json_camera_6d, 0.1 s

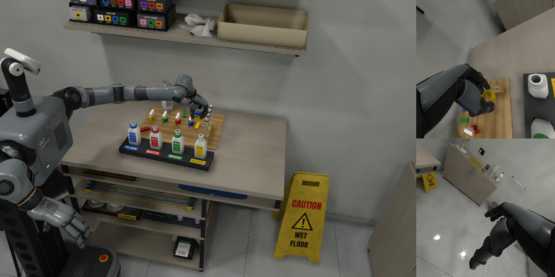R -400 263 1016, -4 79 61, 99 13 -11, 96, tips 17 -13 122, 29 106 123, 6 107 125, -18 107 121. L -53 -113 1823, -21 75 63, -90 11 -43, 28, tips 16 -21 124, 25 -66 124, 6 -66 125, -13 -42 57. Base. Camera 2051, 4 -79 -61
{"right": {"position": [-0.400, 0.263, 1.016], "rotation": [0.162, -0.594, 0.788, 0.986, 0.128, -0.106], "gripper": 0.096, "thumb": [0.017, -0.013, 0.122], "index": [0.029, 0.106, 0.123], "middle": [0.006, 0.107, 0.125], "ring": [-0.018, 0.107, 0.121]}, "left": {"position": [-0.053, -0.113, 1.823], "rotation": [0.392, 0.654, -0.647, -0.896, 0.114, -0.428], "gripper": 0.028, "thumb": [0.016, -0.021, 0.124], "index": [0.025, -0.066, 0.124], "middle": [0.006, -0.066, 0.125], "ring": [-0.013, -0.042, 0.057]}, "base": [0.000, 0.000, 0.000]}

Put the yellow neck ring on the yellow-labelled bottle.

{"right": {"position": [-0.399, 0.264, 1.016], "rotation": [0.162, -0.595, 0.787, 0.986, 0.128, -0.106], "gripper": 0.096, "thumb": [0.017, -0.013, 0.122], "index": [0.029, 0.106, 0.124], "middle": [0.006, 0.107, 0.125], "ring": [-0.018, 0.107, 0.121]}, "left": {"position": [-0.041, -0.079, 1.781], "rotation": [0.386, 0.669, -0.635, -0.888, 0.084, -0.452], "gripper": 0.013, "thumb": [0.018, -0.036, 0.121], "index": [0.025, -0.061, 0.123], "middle": [0.006, -0.058, 0.123], "ring": [-0.013, -0.042, 0.057]}, "base": [0.000, 0.000, 0.000]}
